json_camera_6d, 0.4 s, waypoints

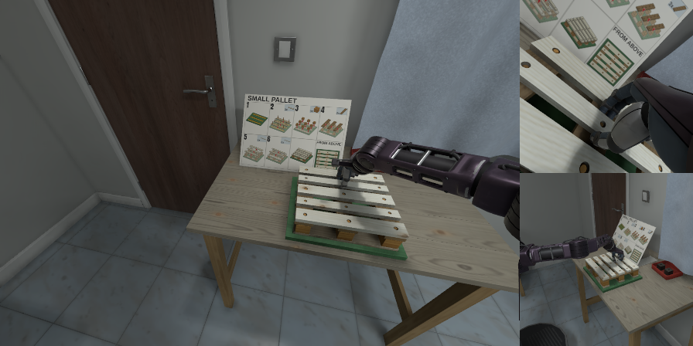R 269 31 641, -4 78 62, 20 -61 77, 23, tips 12 21 104, 20 57 105, 5 57 105, -8 35 47, -18 35 42. Base. Camera 489, 0 -79 -61
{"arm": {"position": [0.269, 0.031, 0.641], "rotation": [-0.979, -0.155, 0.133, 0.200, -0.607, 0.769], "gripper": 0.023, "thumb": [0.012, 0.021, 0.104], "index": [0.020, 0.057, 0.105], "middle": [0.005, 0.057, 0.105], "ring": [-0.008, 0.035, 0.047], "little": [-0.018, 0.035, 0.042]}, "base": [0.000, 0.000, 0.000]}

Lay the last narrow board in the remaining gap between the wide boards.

{"arm": {"position": [0.268, 0.032, 0.642], "rotation": [-0.979, -0.154, 0.133, 0.200, -0.599, 0.775], "gripper": 0.032, "thumb": [0.012, 0.016, 0.105], "index": [0.020, 0.062, 0.106], "middle": [0.005, 0.062, 0.105], "ring": [-0.008, 0.035, 0.047], "little": [-0.018, 0.035, 0.042]}, "base": [0.000, 0.000, 0.000]}
